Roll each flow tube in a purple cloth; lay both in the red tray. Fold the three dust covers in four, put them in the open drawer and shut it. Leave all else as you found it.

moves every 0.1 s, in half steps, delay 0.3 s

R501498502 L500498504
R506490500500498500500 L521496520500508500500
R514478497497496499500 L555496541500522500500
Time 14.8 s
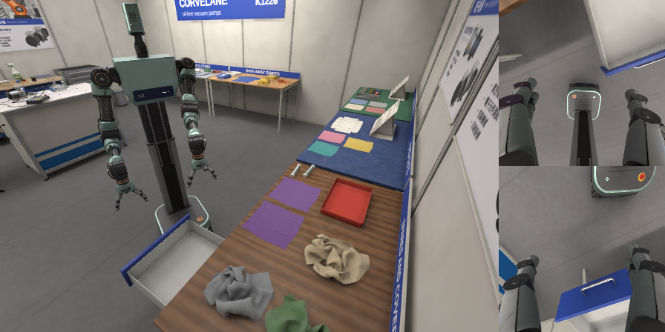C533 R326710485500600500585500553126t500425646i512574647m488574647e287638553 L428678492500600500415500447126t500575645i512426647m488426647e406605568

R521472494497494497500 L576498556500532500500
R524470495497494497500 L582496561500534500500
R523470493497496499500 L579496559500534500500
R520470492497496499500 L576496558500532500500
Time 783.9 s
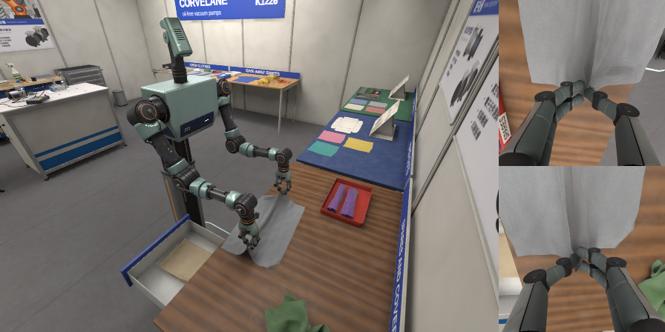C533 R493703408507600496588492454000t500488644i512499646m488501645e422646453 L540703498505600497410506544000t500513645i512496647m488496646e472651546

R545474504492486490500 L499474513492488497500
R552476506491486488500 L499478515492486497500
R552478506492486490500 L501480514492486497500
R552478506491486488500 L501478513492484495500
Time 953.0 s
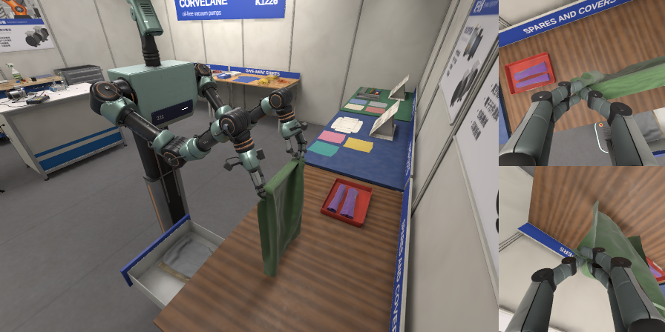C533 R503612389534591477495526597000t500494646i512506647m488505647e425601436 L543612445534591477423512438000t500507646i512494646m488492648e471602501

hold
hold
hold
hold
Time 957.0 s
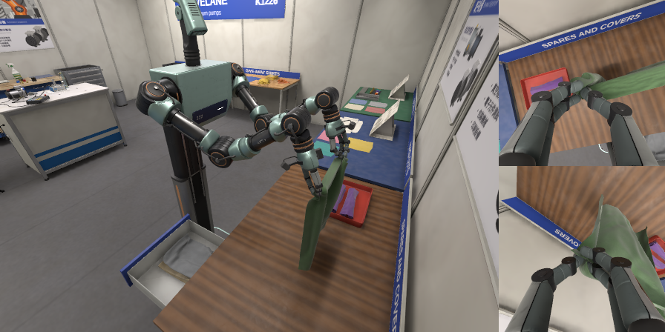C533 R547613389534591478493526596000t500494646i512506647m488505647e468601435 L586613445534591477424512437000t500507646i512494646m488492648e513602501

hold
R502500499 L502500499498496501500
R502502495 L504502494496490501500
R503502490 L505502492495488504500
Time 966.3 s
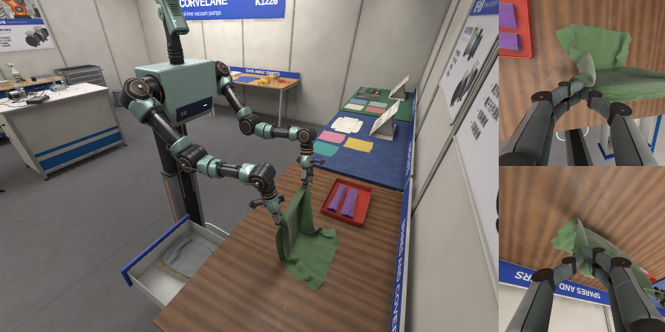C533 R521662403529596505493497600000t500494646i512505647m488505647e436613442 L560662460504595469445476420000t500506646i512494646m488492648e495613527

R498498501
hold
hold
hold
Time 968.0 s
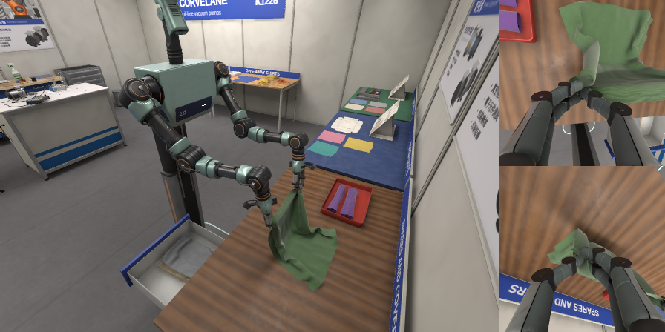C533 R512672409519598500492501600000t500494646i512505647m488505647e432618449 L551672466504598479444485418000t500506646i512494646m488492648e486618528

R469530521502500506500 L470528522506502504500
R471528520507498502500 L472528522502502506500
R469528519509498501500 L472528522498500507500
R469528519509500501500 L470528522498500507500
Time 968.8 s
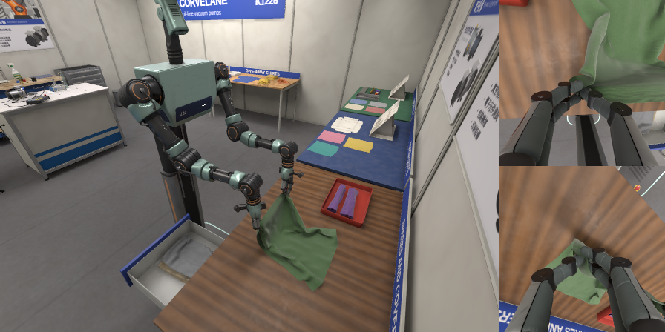C533 R499686418510599503490498600000t500494646i512505647m488505647e424625456 L539685475500599487444489418000t500506646i512494646m488492648e476625532

R471528520509500501500 L472528522498500507500
R471528518509500501500 L473526519498500507500
R471526518507500502500 L470526522500502506500
R471522520505498502500 L472524522501502504500
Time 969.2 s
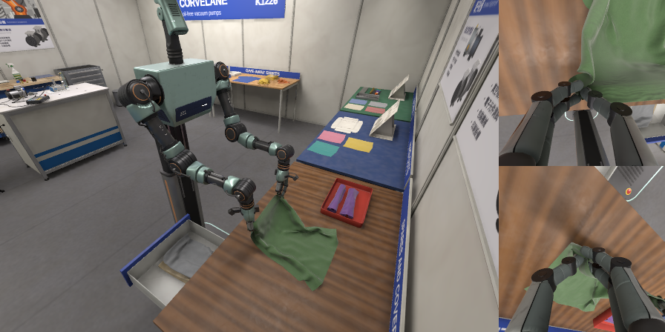C533 R493692422510599510490491599000t500494646i512505647m488505647e419628458 L532692479493599487444485419000t500506646i512494646m488492648e473627536

R469522521503498503500 L471524520503500503500
R471522520501500504500 L471522520503500503500
R471524520501500504500 L469522521501502504500
R471522520503500503500 L471522520501502504500
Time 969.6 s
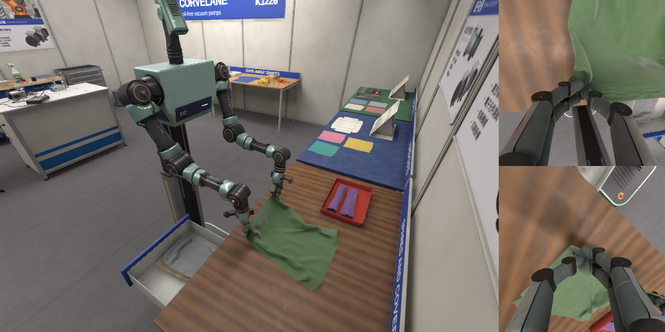C533 R487698427509598515490486598000t500494646i512505647m488505647e414630459 L526698484489598487444483419000t500506646i512494646m488492648e470630540

R469524521503500503500 L472524522503500503500
R472520517501498504500 L473522519503500503500
R483512511 L483512511
L493502505
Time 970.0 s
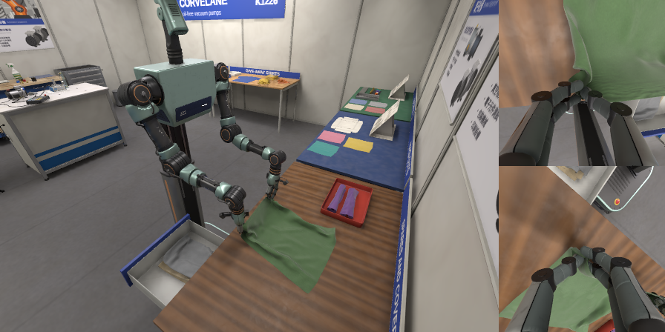C533 R481704431506598517490484598000t500494646i512505647m488505647e410632462 L520704488486598488444483419000t500506646i512494646m488492648e466632542

hold
hold
hold
hold
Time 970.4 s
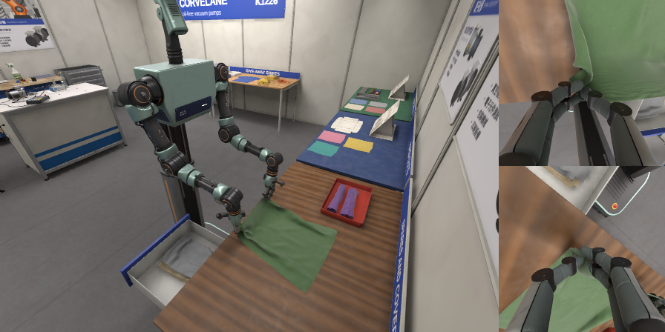C533 R477707433504598518489483598000t500494646i512505647m488505647e408632464 L516707490485598490444483419000t500506646i512494646m488492648e464632544

R491504505501500502500 L493504505501500502500
R487512510 L488512509
R485514510499500503500 L487514511501500502500
R485514510499500503500 L485514512
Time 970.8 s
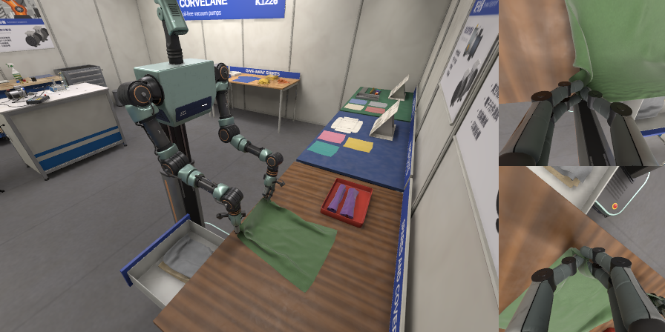C533 R477707434504598518489482598000t500494646i512505647m488505647e408633464 L516707490484598490444483419000t500506646i512494646m488492648e464632544

R487514510500500504500 L487514510501502502500
R487514510 L487514510
R488512507499500503500 L487514510503500501500
R486514508499500503500 L487514510
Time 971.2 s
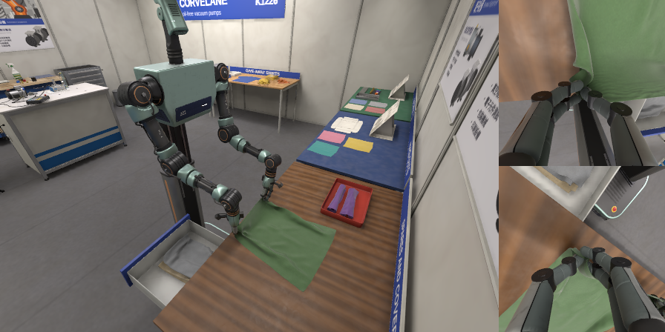C533 R474711435502598518489483598000t500494646i512505647m488505647e407633465 L513711492483598491444483419000t500506646i512494646m488492648e462633545

R487516510 L487514510501500502500
R485518510 L487518510
R487518510 L488518509
R490516506 L488516509
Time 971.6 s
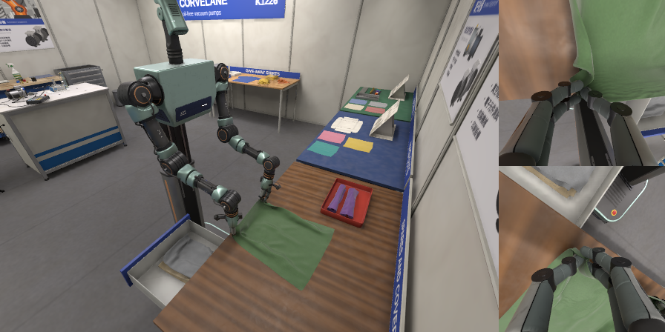C533 R472714437500599517490483598000t500494646i512505647m488505647e407633466 L511714494482598492444483419000t500506646i512494646m488492648e461633546

R493508503 L491510505
R494502502
hold
hold
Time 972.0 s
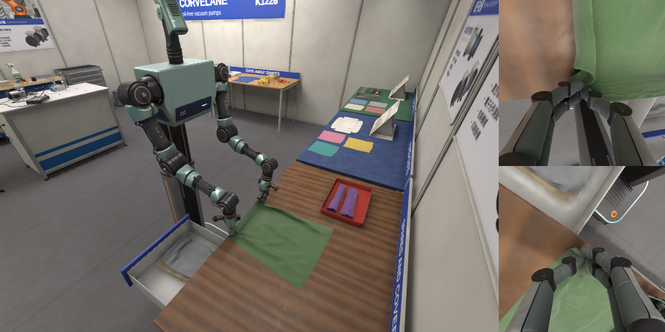C533 R469718439499598517490483598000t500494646i512505647m488505647e405634467 L508718496481598492444483419000t500506646i512494646m488492648e461634547

hold
hold
hold
L500498500
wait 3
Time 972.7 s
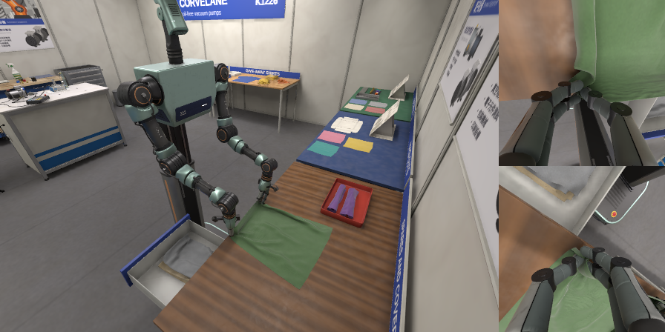C533 R469718439499598517490483598000t500494646i512505647m488505647e405634467 L508718496481598492444483419000t500506646i512494646m488492648e460634547

Rt500523486i500483491m500482491 Lt500476485i500516492m500520490
Rt500505494i500498496m500498496 Lt500493494i500501497m500504496
Rt500484499i500516499m500516499 Lt500515499i500484500m500487499
Rt500478500i500521500m500523500 Lt500522499i500479500m500480499
Rt500475502i500523502m500524501 Lt500525500i500477501m500479500
Rt500487501i500513501m500513501 Lt500513500i500488501m500488500
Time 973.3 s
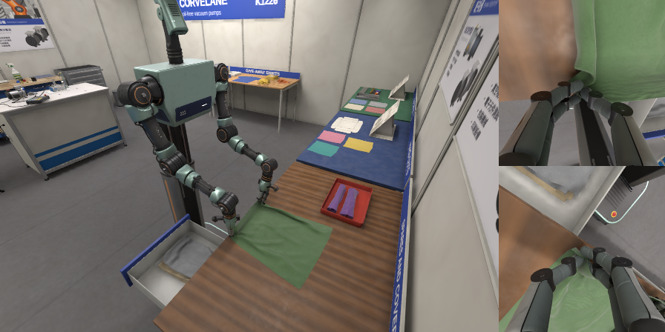C533 R469718439499598517490483598000t500494644i512506645m488506646e405634467 L509718496481598492444483419000t500507645i512493645m488491647e461634547

Ri500505500m500504500 Lt500504500m500496500
hold
Rt500501500
Li500501500
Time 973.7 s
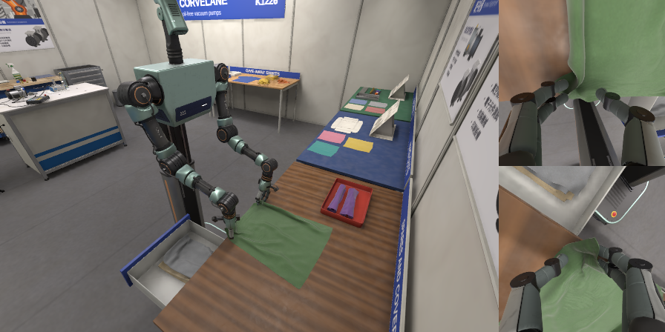C533 R469718439499598517490483598041t500470646i512528647m488528646e405634467 L509718496481598492444483419041t500530645i512472646m488471646e461634547

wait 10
R496486500499502498500 L498486505499502496500
R493474498499504496500 L498472507496504495500
R490468497500506496500 L495468508497504497500
R489468498500506496500 L497468510497504497500
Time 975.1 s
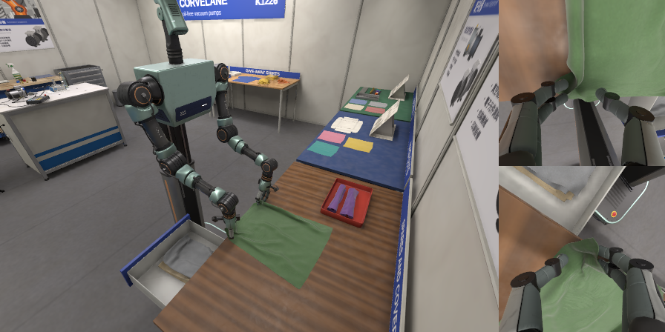C533 R469718439500599517490483598040t500471646i512528646m488528646e405634467 L509718496482598492444483419040t500529645i512472647m488472646e461634547

R489468498499504496500 L497468510497504497500
R491468499499504496500 L499470509496504495500
R493468498500506496500 L497470508
R493472498500506496500 L497470508499502496500
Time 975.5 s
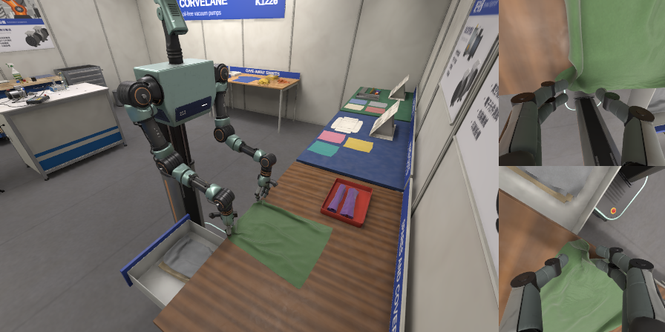C533 R467712438504599517493483598040t500471646i512528646m488528646e400635469 L508711497484598490441482421040t500529645i512472647m488472646e456635549

R493482498 L498480505499502496500
hold
hold
hold
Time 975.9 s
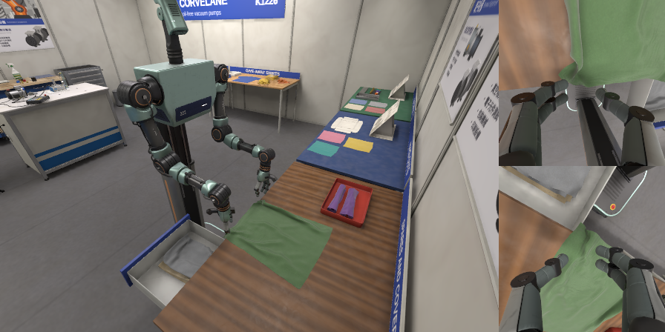C533 R466705438507598516497484599040t500471646i512528646m488528646e396635471 L508705499487598488439483423040t500529645i512472647m488472646e452635552

hold
hold
R504490494499514503500t500496500i500503500m500503500 L506490500499510498500t500503500i500496500m500497500
R511482489500528504500 L516484496500520496500
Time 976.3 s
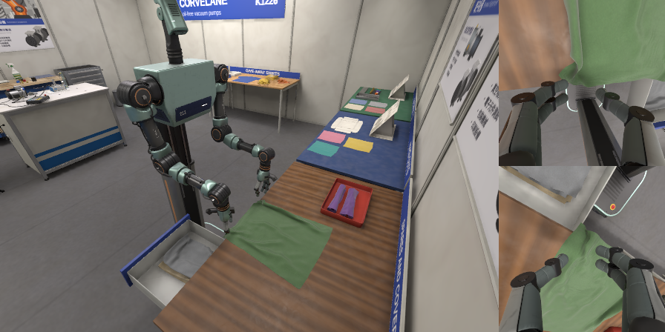C533 R466705437507598516497484599040t500471646i512528646m488528646e396635471 L508705499488598488439483423040t500529645i512472647m488472646e452635552

R516480485500534504500t500497500 L520480492500524496500i500497500
R516480485500534504500 L520480492500524496500
R514480486498532505500 L520482492500522494500
R514480486497532503500 L519480493500522494500
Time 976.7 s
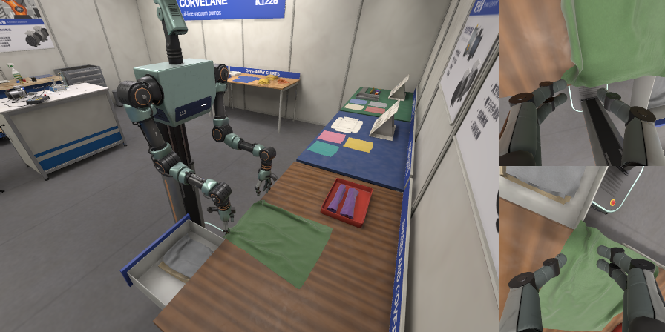C533 R468703436507599515511484598045t500468646i512530646m488530646e397635471 L511703498488599489431484429045t500532645i512469647m488469646e453635551

R514480486499532503500 L517480495500524496500
R513480484500534504500 L519480495499524496500
R513480484498532505500 L519480493500522494500
R514482486498532505500 L519480493500522494500
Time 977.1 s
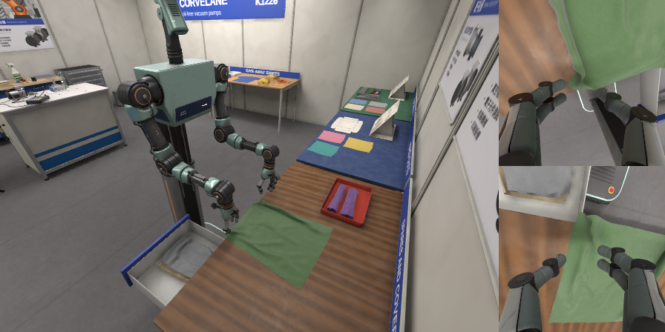C533 R471699432507599512535486593046t500468646i512531646m488531646e400635469 L515699496490599491419487443046t500532645i512469647m488469646e456634548

R514482486500532504500 L520480492500522496500
R514480486500532504500 L519480495500522496500
R512480487500532504500 L519480495500522494500
R514480486499534503500 L519482495500524494500
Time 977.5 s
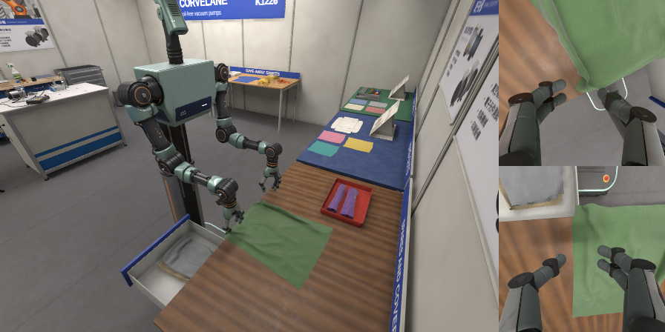C533 R475695428506599509558489581046t500468646i512531646m488531646e404634467 L520695494493599492410490458046t500532645i512469647m488469646e459634546

R514486486499532503500 L517486493499522496500
R515492488499530503500 L516490492499520498500
R513494489499530503500 L516494492502520499500
R513492489499530503500 L518494491501520497500
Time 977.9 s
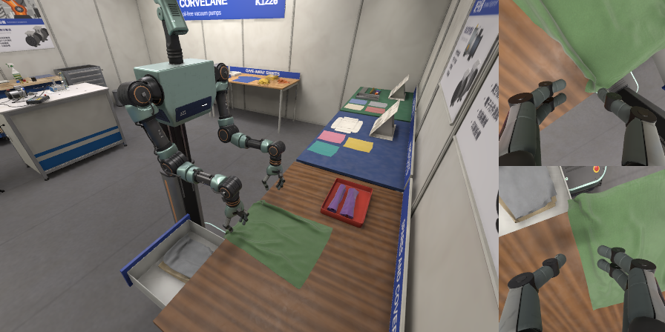C533 R478691425506600507577491563046t500468646i512531646m488531646e407633465 L525691493495600493403494475046t500532645i512469647m488469646e463633544

R515492488499530503500 L516494492501520497500
R515494488499532503500 L516492492501522497500
R515492488498532501500 L516492492501520497500
R513492489498530501500 L516492492501520497500
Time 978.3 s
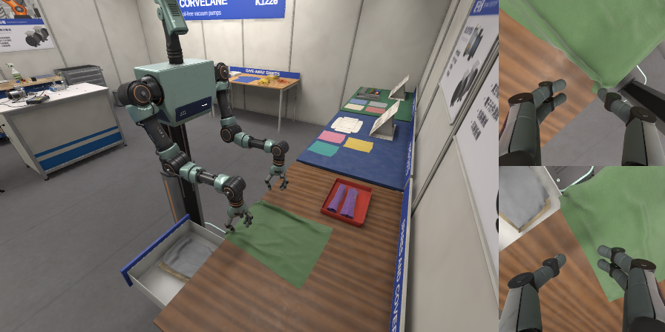C533 R481690422505600505589493544046t500468646i512531646m488531646e411632462 L529690491496600494401495490046t500532645i512469647m488469646e467631542

R515492488500530500500 L516492492502520499500
R513494489501528502500 L516492492502518499500
R506496493499516503500 L507496497499512498500
L502498499
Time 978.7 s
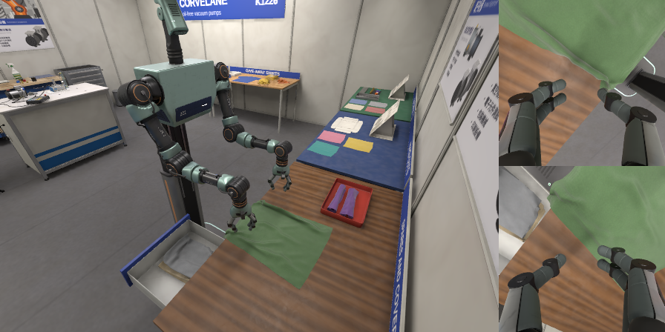C533 R485689419505600504598495521046t500468646i512531646m488531646e414630460 L533689489496600496400496506046t500532645i512469647m488469646e471629539

hold
R497496503499500498500
hold
hold
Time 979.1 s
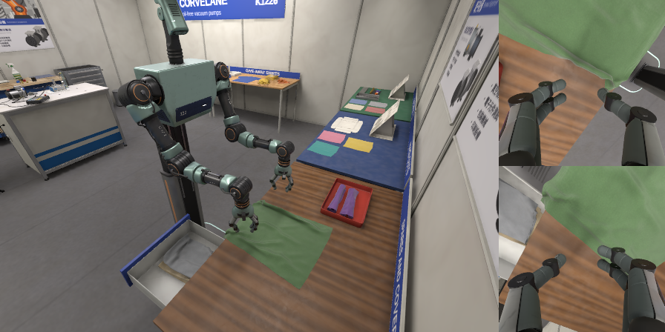C533 R486689418503600503599496511046t500468646i512531646m488531646e416629458 L535689487497600497401497513046t500532645i512469647m488469646e473628538

R507498495501514502500 L505496496502508499500
R513494489501526502500 L514492492502518499500
R516492485499530503500 L518492491501520497500
R515492488499530503500 L518494491501520497500
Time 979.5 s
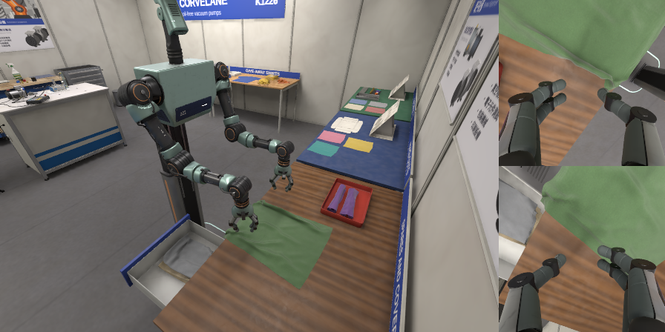C533 R487689418504600503599496510046t500468646i512531646m488531646e416629459 L535689488497600497401497514046t500532645i512469647m488469646e473628538

R513492490498530501500 L514494492499520498500
R511492489498530501500 L516492492499520498500
R513492489501532502500 L514492492501520497500
R515492488501532502500 L516490492501520497500
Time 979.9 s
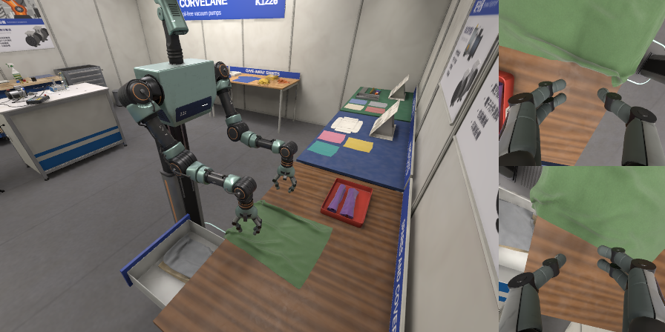C533 R490687415503600502599498487046t500468646i512531646m488531646e420627456 L539687485498600498404498529046t500532645i512469647m488469646e477626535

R515492488498530501500 L515494490502522499500
R515494488498530501500 L516494492501522497500
R515492488499530503500 L517492493501520497500
R511492489499528503500 L515492494499518498500
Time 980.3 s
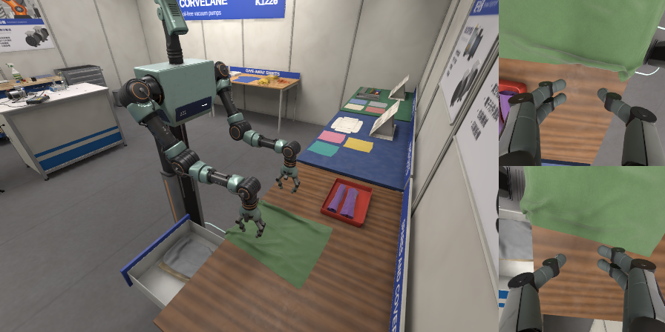C533 R494686412501600501593499463046t500468646i512531646m488531646e424624453 L543686483499600499410499544046t500532645i512469647m488469646e480624533

R507494495500518500500 L507494497499512498500
hold
R496498501
L496498501
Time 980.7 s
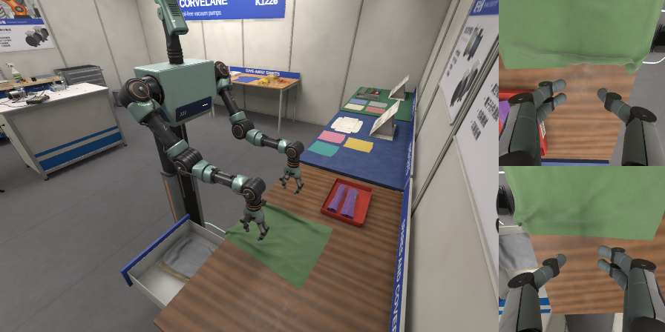C533 R497685409500600500583500444046t500468646i512531646m488531646e428621450 L547685481500600500417500556046t500532645i512469647m488469646e484621531

hold
hold
hold
R498496501 L498496501
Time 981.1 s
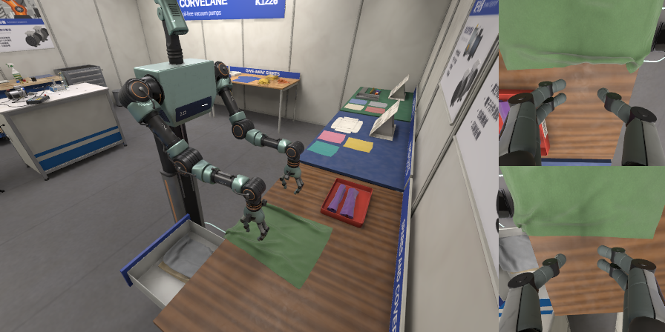C533 R497685409500600500582500443046t500468646i512531646m488531646e428621449 L547685481500600500418500557046t500532645i512469647m488469646e484621531

Re504510499 Le505508496
Re504518500 Le505518496
Re504524500 Le503522497
Re506524500 Le505524496
R499496503e506530500 Le505530496
Re506532500 Le504532494
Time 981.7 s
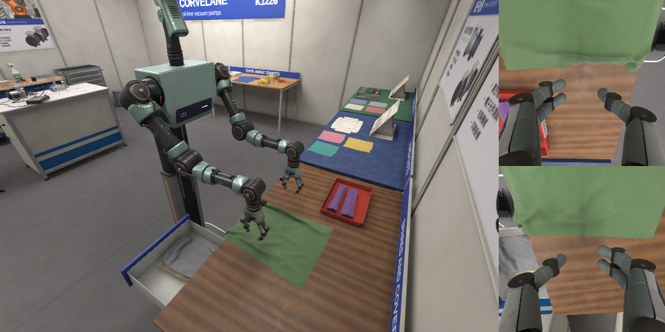C533 R497685409500600500582500443046t500468646i512531646m488531646e428623450 L547685481500600500418500557046t500532645i512469647m488469646e484623531

Re508534499 Le506532493
Re507532497 Le506532493
Re509532496 Le508532493
Re509532496 Le508532493
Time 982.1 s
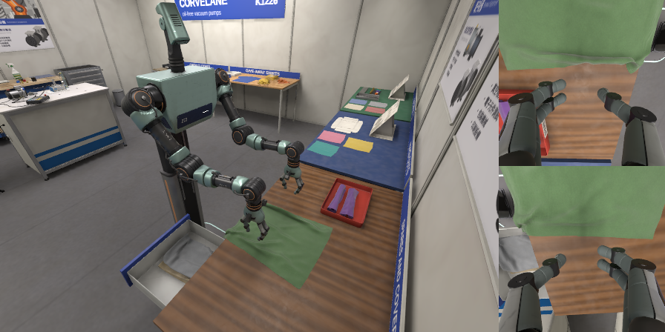C533 R497685409500600500582500443046t500468646i512531646m488531646e428630450 L547685481500600500418500557046t500532645i512469647m488469646e484630531

Re509532496 Le508532493
R498498501e511530496 Le510530492
Re511532496 Le510530492
Re511528496 Le510528492
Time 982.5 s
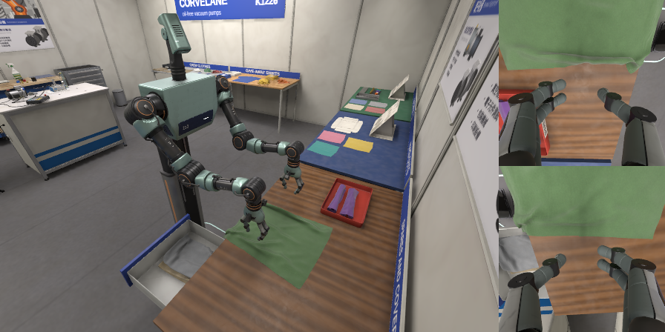C533 R497685409500600500582500443046t500468646i512531646m488531646e429638450 L547685481500600500418501557046t500532645i512469647m488469646e484638530

Re511524496 Le510524492
Re509518495 Le509518495
R498500501e507512495 L498500501e507512495
Re505508496 Le507506495
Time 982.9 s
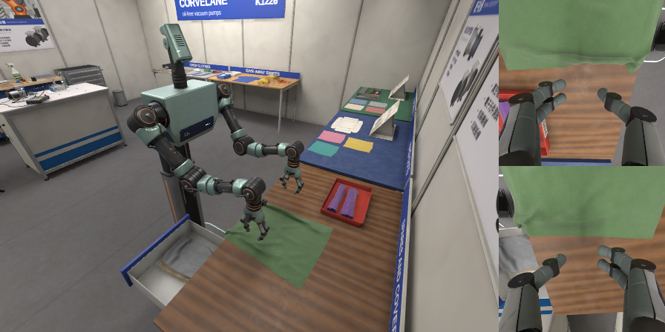C533 R497685409500600500582500443046t500468646i512531646m488531646e431645450 L547685481500600500418501557046t500532645i512469647m488469646e485645528

hold
hold
hold
R499504503 L500504500
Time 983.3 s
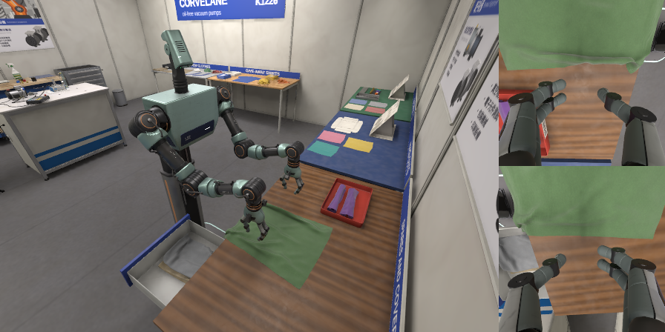C533 R497685409500600500582500443046t500468646i512531646m488531646e432649449 L547685481500600500418500557046t500532645i512469647m488469646e486649527

R501524504 L515524490496500495500
R506548504 L532544479494500490500
R508558505 L541554473490500487500
R510558505497500499500 L541556473490500487500
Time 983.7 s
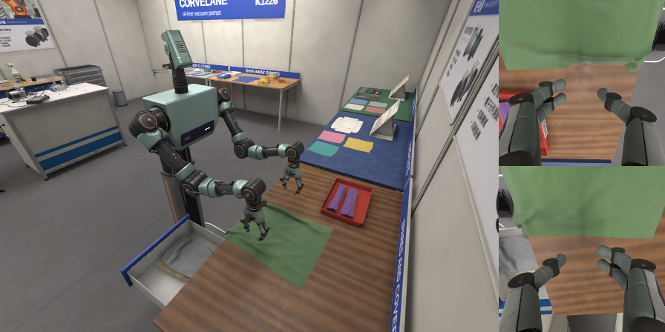C533 R497686409500600500582500443046t500468646i512531646m488531646e432649449 L548686480501600499418501557046t500532645i512469647m488469646e486649527

R508558503 L539556474490500487500
R506558504 L538554472490500485500
R506558504 L540554471490498485500
R508552503 L537552475490498487500
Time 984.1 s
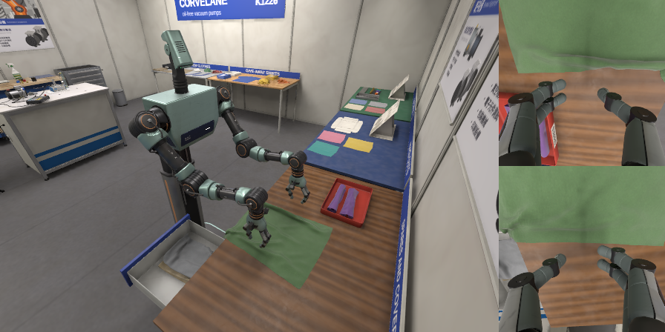C533 R499699410500600499582499443046t500468646i512531646m488531646e431650450 L557698474510599494418511557046t500532645i512469647m488469646e488648528

R503532503 L523542482
L510530492
L502524495
L500524496
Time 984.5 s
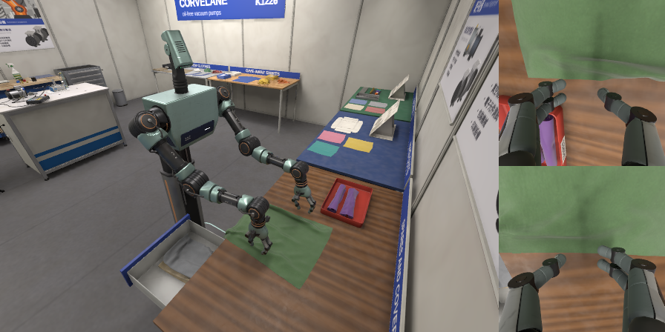C533 R501711410500600499582499443046t500468646i512531646m488531646e431649450 L566710468519597487419523555046t500532645i512469647m488469646e492644526

L502526495
L503524497
L501516497
L497506499
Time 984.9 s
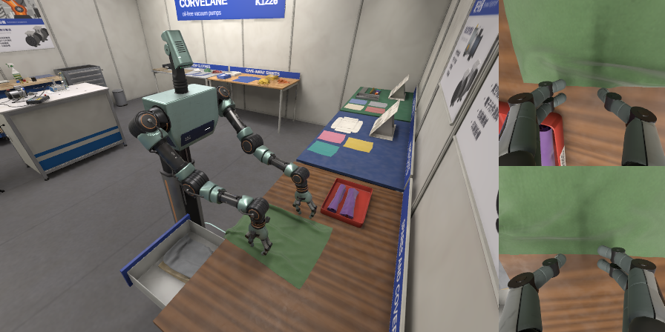C533 R501712410501600499582499443046t500468646i512531646m488531646e431650450 L567717466519597487420523555046t500532645i512469647m488469646e496639524

L494500502
L493500503
L494502502
L496502501
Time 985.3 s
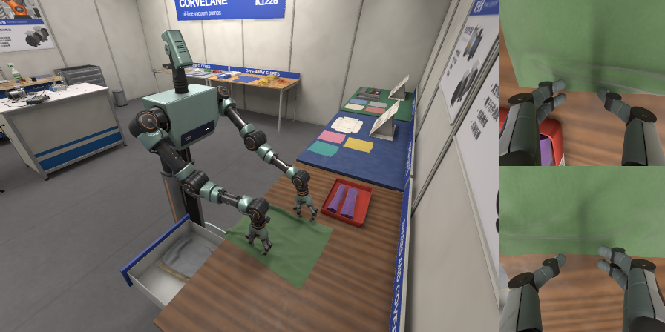C533 R501712410501600499582499443046t500468646i512531646m488531646e431650450 L568721465519597487420523555046t500532645i512469647m488469646e500633522

hold
Lt500501501
hold
Lt500502501
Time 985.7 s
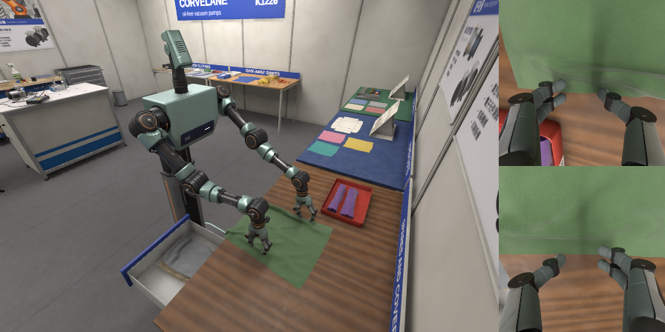C533 R501712410501600499582499443046t500468646i512531646m488531646e431650450 L568721465520597487420523555046t500532645i512469647m488469646e502630520

hold
L497502508499500496500
L499502513t500502501
L500502517497500497500
L501502519
